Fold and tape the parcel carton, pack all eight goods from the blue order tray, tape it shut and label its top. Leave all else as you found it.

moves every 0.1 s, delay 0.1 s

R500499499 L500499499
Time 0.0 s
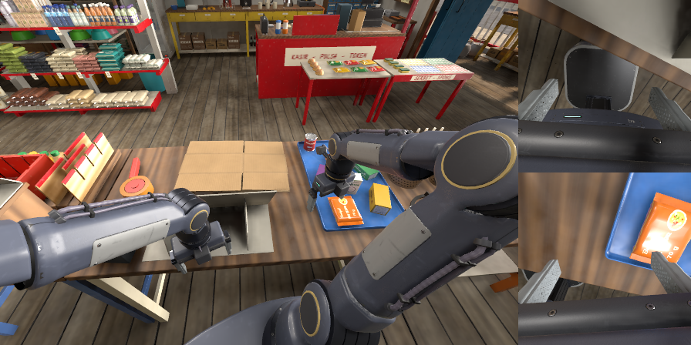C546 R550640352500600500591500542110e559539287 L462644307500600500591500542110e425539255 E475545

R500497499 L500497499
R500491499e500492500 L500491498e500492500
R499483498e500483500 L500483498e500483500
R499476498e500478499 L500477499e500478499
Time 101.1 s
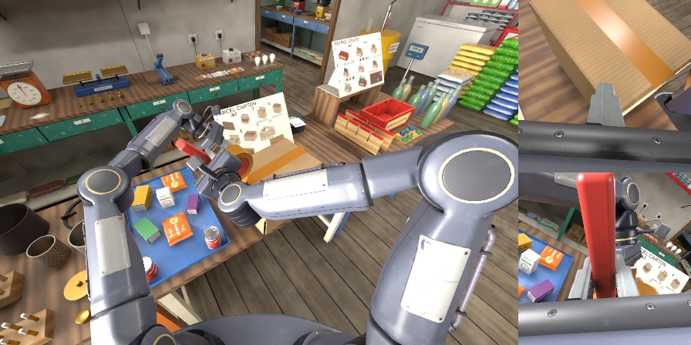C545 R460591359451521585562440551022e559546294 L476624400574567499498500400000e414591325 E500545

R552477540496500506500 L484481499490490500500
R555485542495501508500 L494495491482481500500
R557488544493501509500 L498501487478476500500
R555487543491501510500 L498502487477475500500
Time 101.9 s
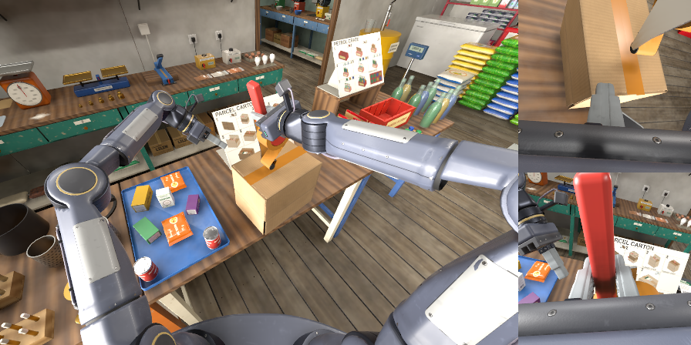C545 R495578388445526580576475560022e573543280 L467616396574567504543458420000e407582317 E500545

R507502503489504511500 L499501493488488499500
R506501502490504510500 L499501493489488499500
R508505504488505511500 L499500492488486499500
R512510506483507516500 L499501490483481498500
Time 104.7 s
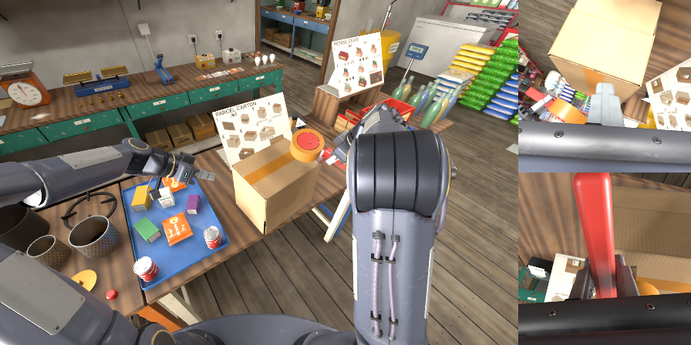C545 R560621384482590540426515434022e535546294 L461623365569565533437530571000e408547278 E500545

R534496480489538505500e489509511 L498502487479476489500
R534494479490539504500 L498501487479476489500
R529493481492534502500 L499501489483480490500
R516495489496518501500 L499500494491489495500
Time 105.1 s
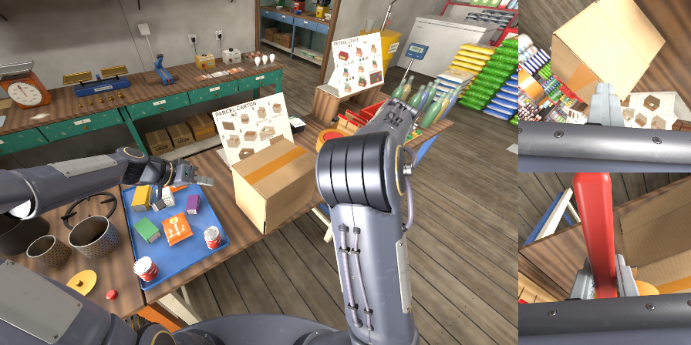C545 R575620377497596529401501484022e529550299 L460624360567565537426559532000e410544273 E500545

R504497497500505500500
R500498500
hold
R500498499502500501500 B500499501
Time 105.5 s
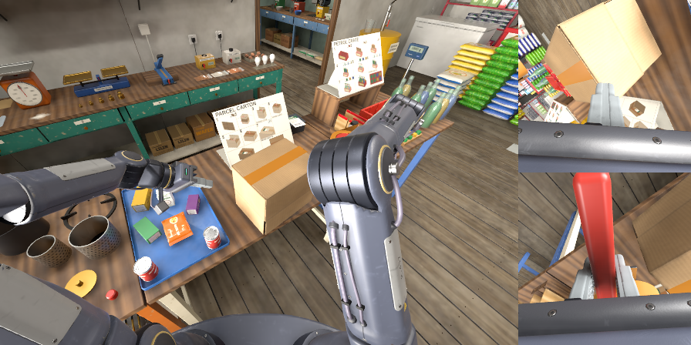C545 R578620374501597524400501500022e527552300 L460624359566565538426564520000e411544271 E500545

B502493507
B505483516
B508472526
B511462535
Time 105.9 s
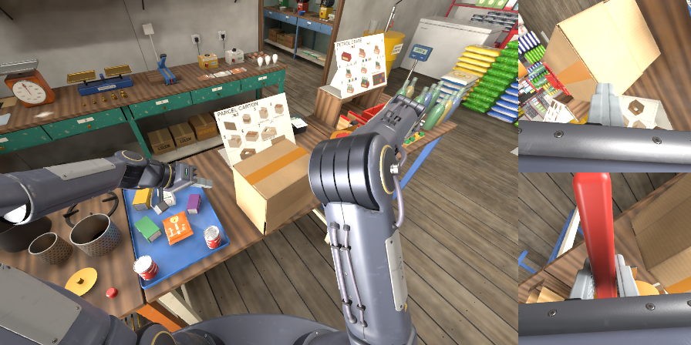C545 R579619374501597525400501500022e529551301 L460624359566565538426564520000e412544272 E500545

R503499499 B514454543
B517446550
B519442555
B521437560
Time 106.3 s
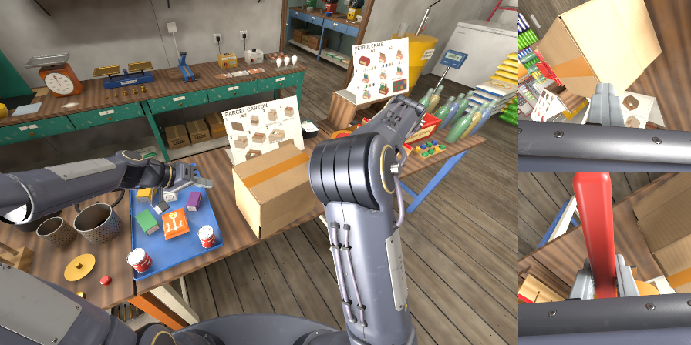C545 R579620374500597525400500500022e528551301 L460624359566565538426564520000e411544271 E500545

B521436561
B521436561
B522435562
B520439558
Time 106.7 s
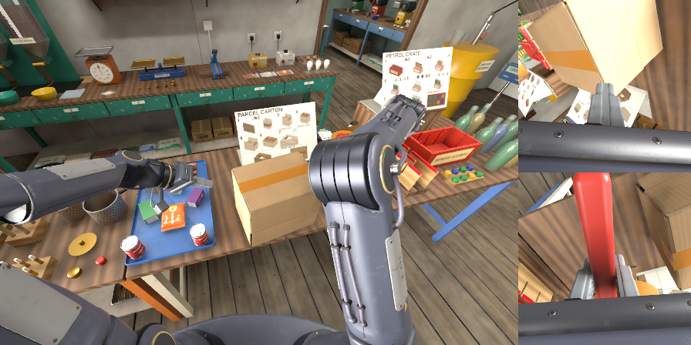C545 R578620374500597525400500500022e530551302 L460624359566565538426564520000e414544270 E500545

L499500499 B519442555
B516449548
B513458539
B510466533
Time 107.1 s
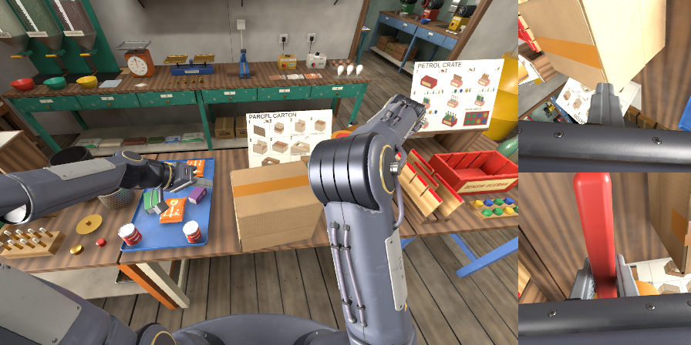C545 R578620374500597525400500500022e528551301 L459624359566565538426564520000e412544270 E500545

B507476523
B504485514
hold
hold
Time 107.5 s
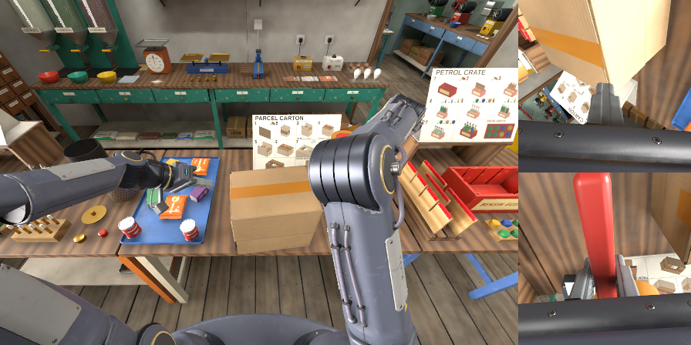C545 R578620374500597525400500500022e527551300 L459624359566565538426564520000e410544271 E500545

hold
hold
hold
hold
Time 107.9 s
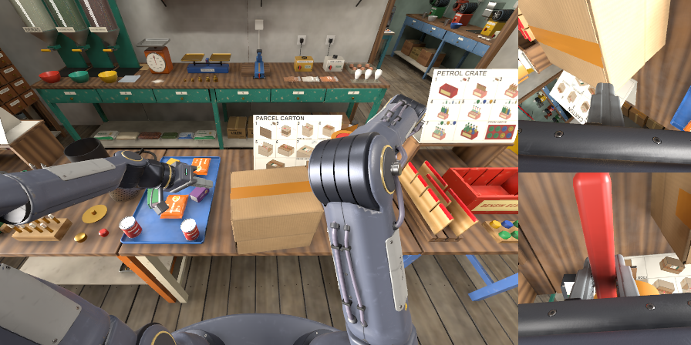C545 R578620374500597525400500500022e528551300 L460624359566565538426564520000e411544271 E500545

hold
R497519485
R494541471
R491550464
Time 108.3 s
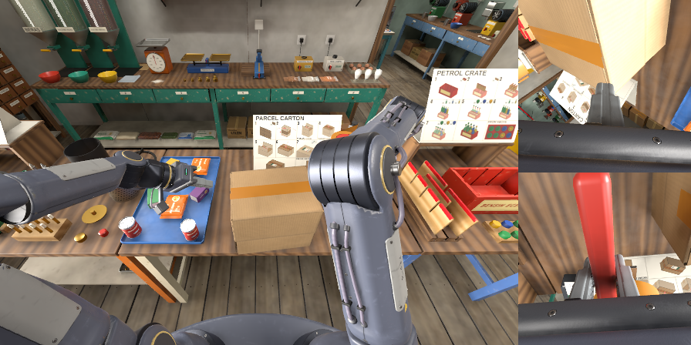C545 R578620374500597525400500500022e527551299 L460624359566565538426564520000e411544271 E500545

R491550463
R492549464
R492550465e502500501
R493550467e507502507
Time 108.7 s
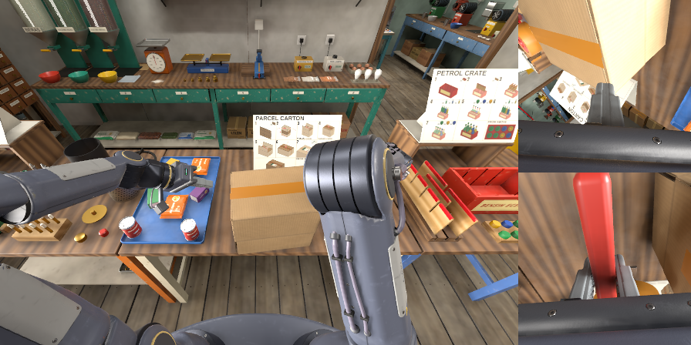C545 R574645357500597525400500500022e525549296 L460624359566565538426564520000e411544271 E500545

R494552470e517503512
R495554476e528507519
R496556483e535513526
R498552490e538518529
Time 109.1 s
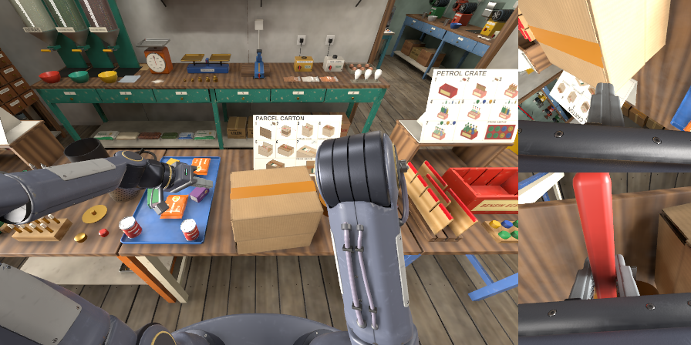C545 R572668346500597525400500500022e531551302 L460624359566565538426564520000e411544271 E500545

R500543497e535520527
R500536499e528521524
R500528500e517520519
R499515500e508513511
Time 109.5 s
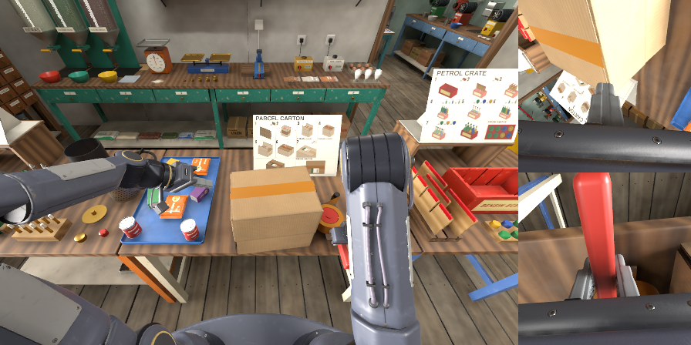C545 R571690343501597525400501500022e544561314 L459624359566565538426564520000e411544271 E500545

R499503501501499500528
R500500500
hold
hold
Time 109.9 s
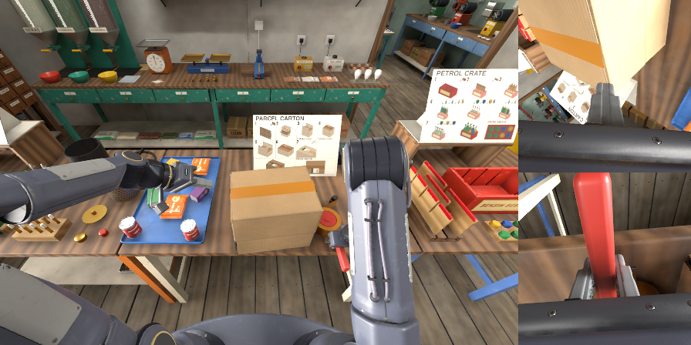C545 R571694343500597525400500499022e546564317 L460624359566565538426564520000e411544271 E500545

R500499499500500500500
R500499499
hold
hold
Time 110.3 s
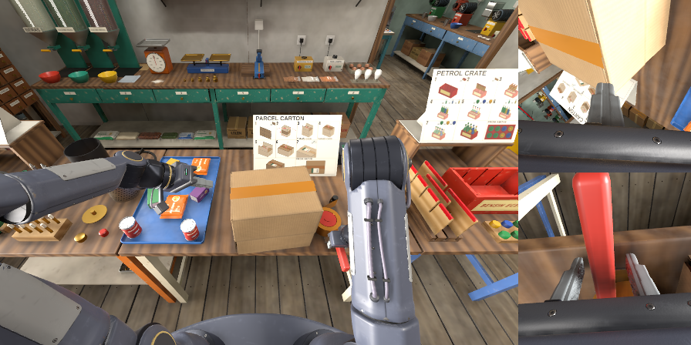C545 R571694343500597525400500499050e546564317 L460624359566565538426564520000e411544271 E500545

hold
R500499500505501501500
R499499501511501501460
R500498501513501500460
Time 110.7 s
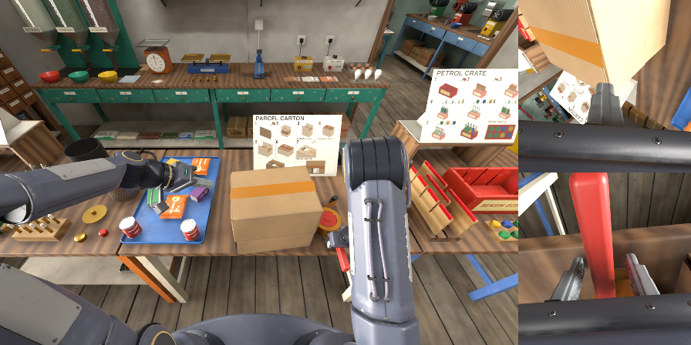C545 R571694344499596529400499500050e546564317 L460624359566565538426564520000e411544271 E500545

R500498502513501499460
R501498502508501499500
R501499500503500499463
R500499500501500500500
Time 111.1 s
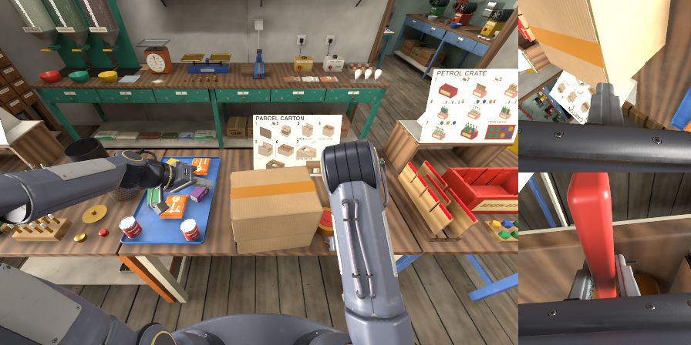C545 R571693344501591542400500501023e539569320 L460624359566565538426564520000e411544271 E500545

hold
hold
hold
hold
R501479499 L502498502502503501500
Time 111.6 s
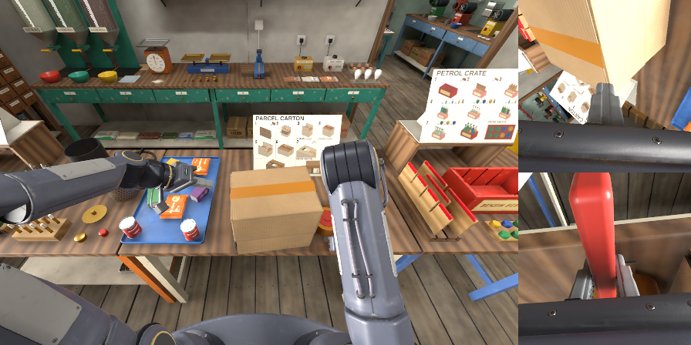C545 R571693345501590543400500501022e538569320 L460624359566565538426564520000e411544271 E500545

R501459499 L503498506504506502500
R500449500 L504497506504507503500
R499449499 L504497505504506503500
R499452499501500501500e533461441 L503497505504506502500
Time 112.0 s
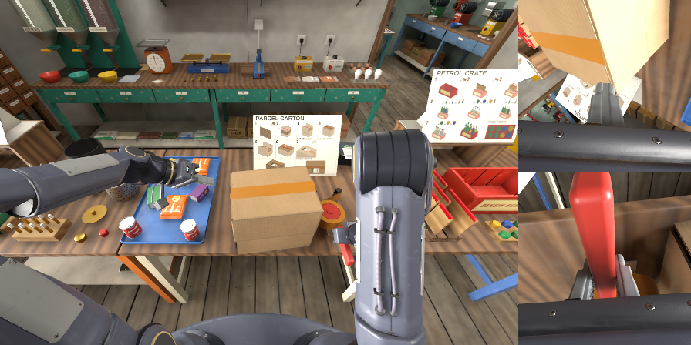C545 R571680344501591542400501501022e544554307 L460623361567565536426561528000e411545274 E500545

R501457500502500501500e517473451 L503498504503505501500
R502462502502500500500e493482466 L502499504503505502500
R500464502e479487473 L502499504503505502500
R499459501e469489472 L502498506504505502500
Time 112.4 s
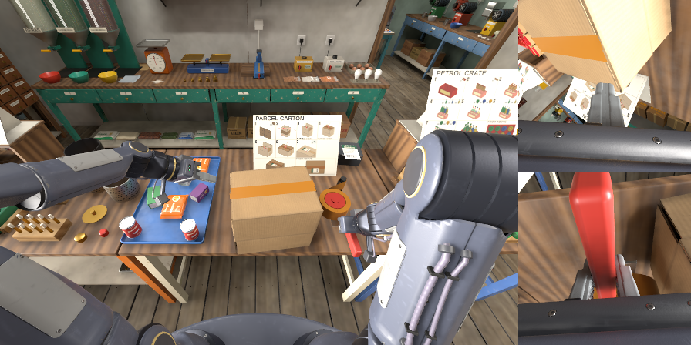C545 R571663344500591542400500501022e550541288 L462623364568565534427557536000e410546277 E500545

R500454499e464492470 L503497506504506502500
R500452499e465495471 L504496506505507502500
R500454500e469498475 L504497507505508503500
R500458500501497498500e477500479 L504497508505508503500
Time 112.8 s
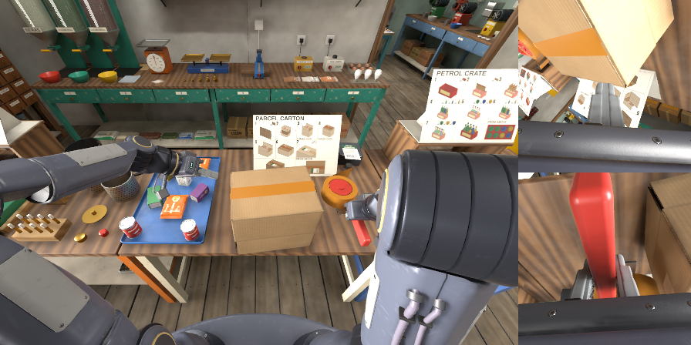C545 R571642344501591542400500501022e535537275 L463622367569565531429552548000e410547280 E500545

R500461500501492496500e485499480 L504498508505508502500
R500464500501482492500e495498480 L504497507505508502500
R500466501501472487500 L504497506505508502500
R500468501502467485500 L505497507505507502500
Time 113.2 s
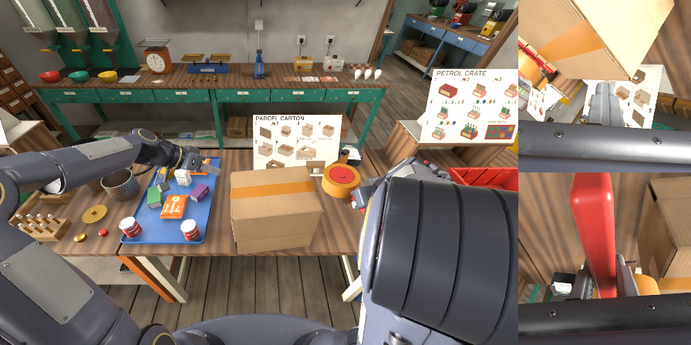C545 R571629344501591542401507487022e528537266 L464621370570566527433546558000e409549284 E500545

R500469501502465485500 L504497507505507502500
R501473504501465485500 L504497507505508502500
R501477507501466484500 L504497508505508502500
R500483512501466485500 L504497508505508502500
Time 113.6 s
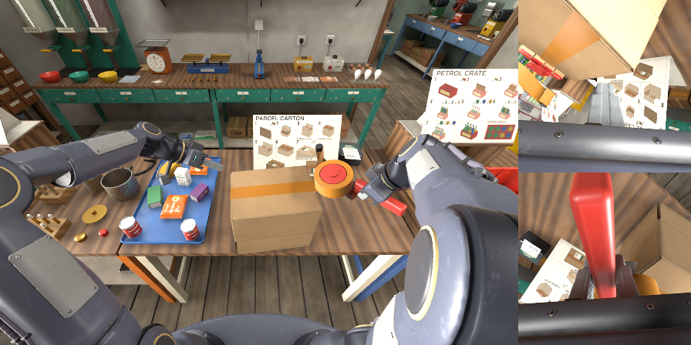C545 R571615345500591542429529436022e533535258 L466620374571566524440539570000e409551289 E500545

R499487516501465485500 L504497507506508502500
R495491523503465487500 L504497507505508502500
R489492529506465489500 L504497507505508501500
R483490535509464491500 L504497507505508501500
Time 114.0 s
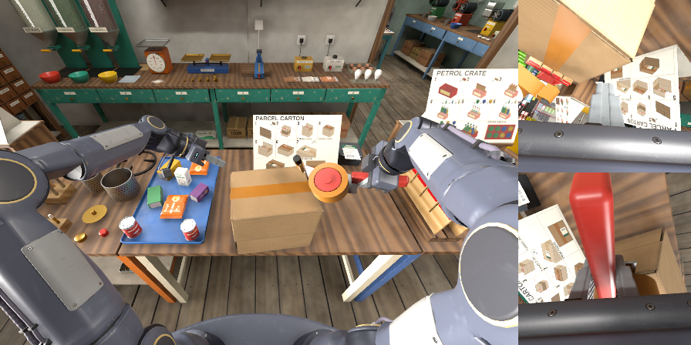C545 R569611354498590543478542412022e543534258 L468619378572567520448532579000e410554293 E500545

R479487539511462492500 L504497508506508501500
R479485539512463493500 L505497507505508501500
R478483539513464492500 L504497507505508501500
R478480538515464491500 L503497507505508501500
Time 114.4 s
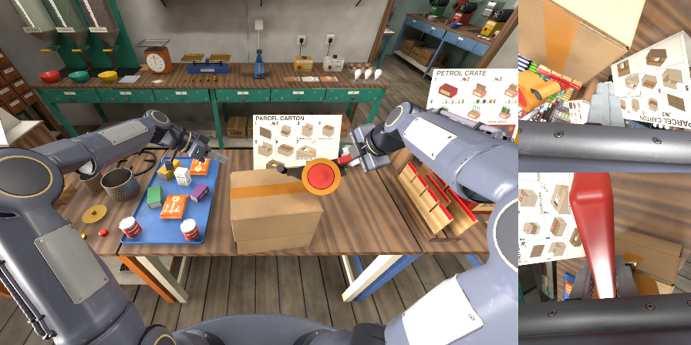C545 R561606371484584552533554422022e555535265 L470618382573566516458525587000e410557298 E500545

R478478537517465490500 L503497507505507501500
R478476537518465489500 L504497507506507501500
R478477536519467489500 L504497507506508501500
R479475536520468488500 L504497507505508501500
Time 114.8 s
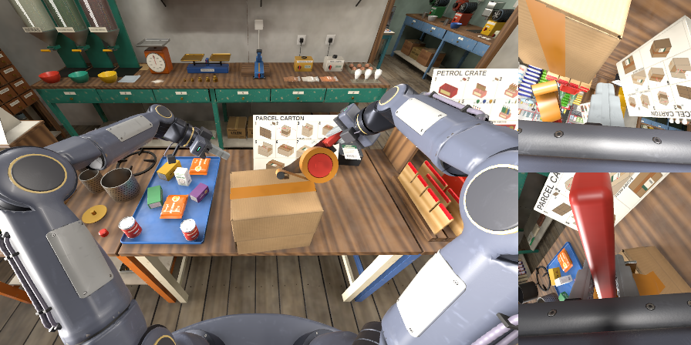C545 R552597387469575559574558465022e558537275 L471617385574566514468517593000e411560302 E500545

R480471535521469487500 L504497507505508501500
R481469534523470486500 L504497507505508501500
R481469533525471486500 L503497507505508500500
R482471532526473485500e501515529 L504497507506508500500
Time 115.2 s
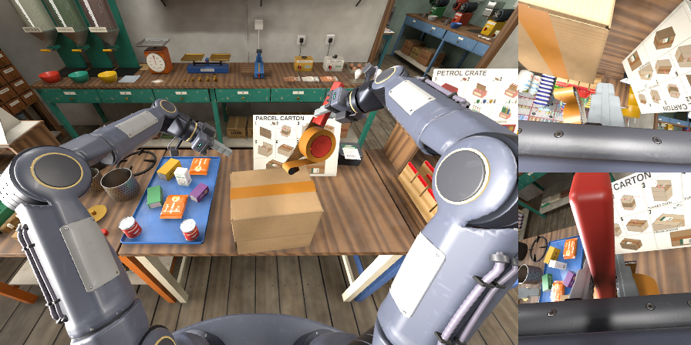C545 R544586403455562564588543519022e559541286 L472616389574567510479510597000e413563306 E500545

R482473531527474485500 L504497507506508500500
R482475530528476484500 L504497507505508501500
R485475529528478484500 L504497507505508501500
R490481519520485489500 L503498504504505500500
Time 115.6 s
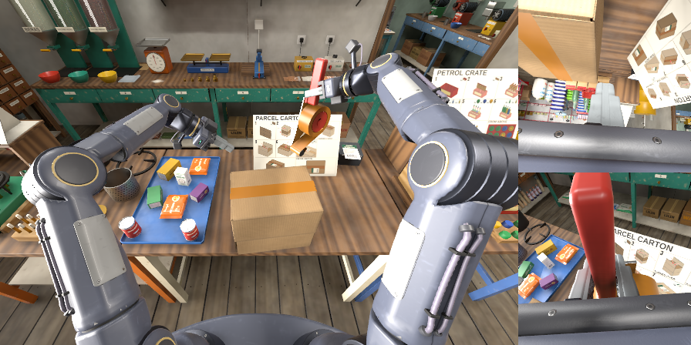C545 R536575416444548567579506561022e561548297 L474615392574566506491502600000e415567311 E500545

hold
R499497498
R499498497500500500500 L500498498500500500500
L500499499
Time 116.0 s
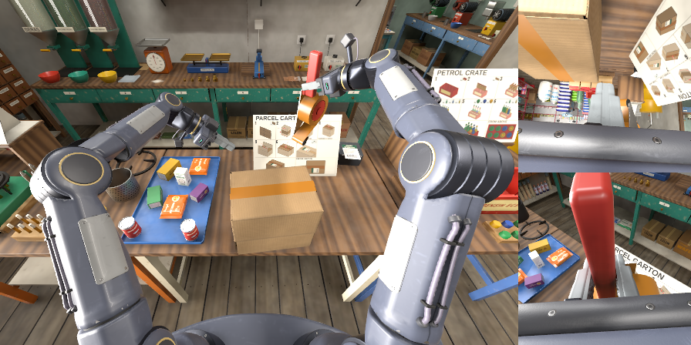C545 R534572420440543568573494568022e562551302 L475615393575566505494499600000e415569313 E500545

hold
R500498499501500500500 B499504497
B497511490
B494521481
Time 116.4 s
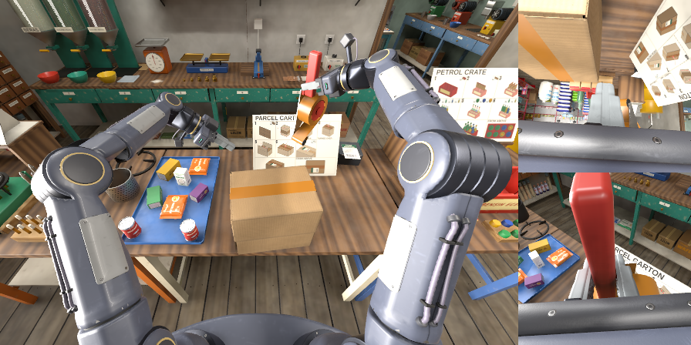C545 R534572420440543567572494569022e561552302 L474615393575566505494499600000e415569312 E500545

R498498497 B491531472
B489539464
B488547457
B486554450
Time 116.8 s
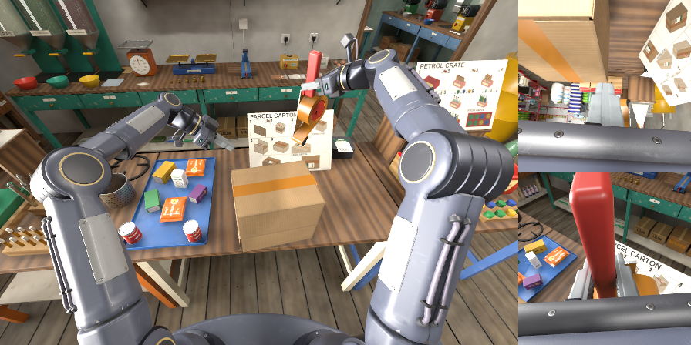C545 R534572420440543567572494569022e562551304 L474615393575566505494499600000e416569312 E500545

B485559446
B484564442
B484567440
B483568438
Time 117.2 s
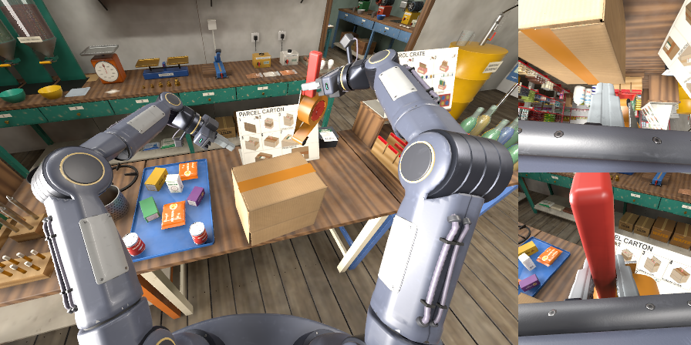C545 R534572420440543567572494569022e563551305 L474615393575566505494499600000e417569312 E500545

B483567439
B484566440
B485562443
B486556449
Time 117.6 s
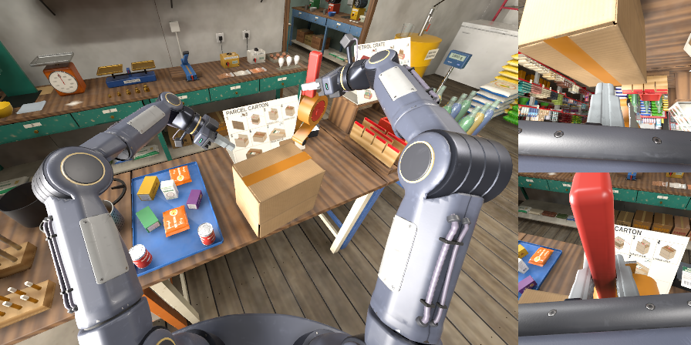C545 R534572420440543567572493569022e562552302 L475615393575566505494499600000e416569313 E500545

B487551454
B489543460
B490535467
B492527475
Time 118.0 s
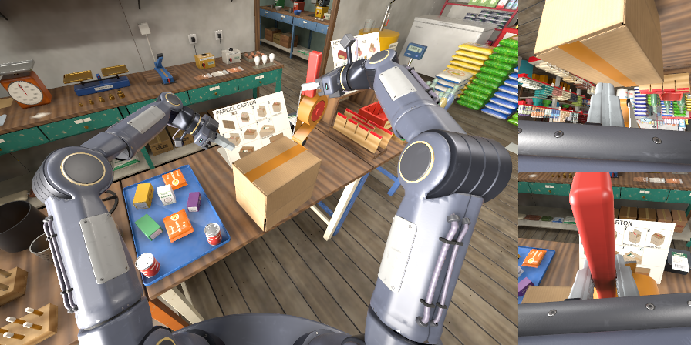C545 R534572420440543567572493569022e563552304 L475615393575566505494499600000e417569313 E500545

B495518484
hold
hold
hold
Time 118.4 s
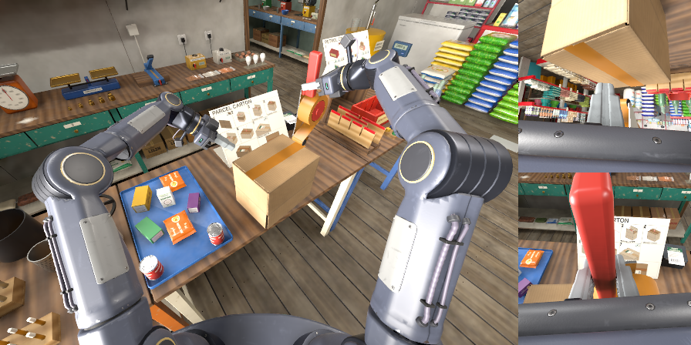C545 R534572420440543567572493569022e562552302 L475615393575566505494499600000e416569313 E500545

hold
hold
hold
hold
